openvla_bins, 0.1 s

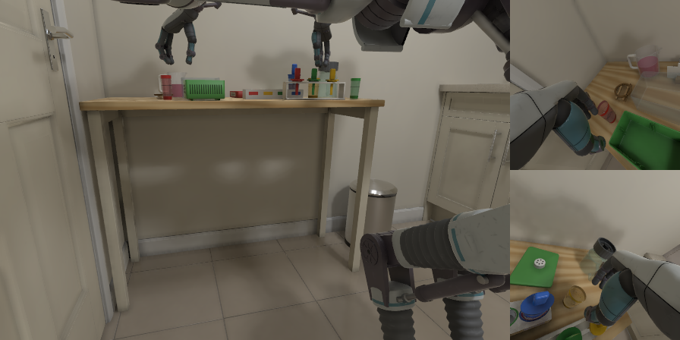R 274 -455 1207, 2 95 30, 45 -28 85, 52, tips 21 22 153, 30 94 155, 6 94 154. L -264 -387 995, -2 96 27, 96 9 -25, 51, tips 21 -22 153, 30 -94 155, 6 -94 154. Camera 887, 0 -96 -28

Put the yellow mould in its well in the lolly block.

125 130 134 127 136 131 112 128 128 128 128 128 128 128 128 128 123 129 131 129 114 125 111 128 128 128 128 128 128 128 128 128
